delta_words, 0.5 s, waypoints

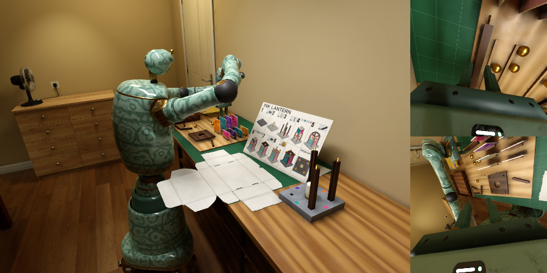R 62 313 1423, -27 71 65, 25 71 -66, 34. L 104 601 1815, 1 100 0, -90 1 -43, 26. Base. Camera 660, -2 39 92, 100 6 0

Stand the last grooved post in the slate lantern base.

R right 0 L right 1 down 36 away 1 cw 1 B500500500
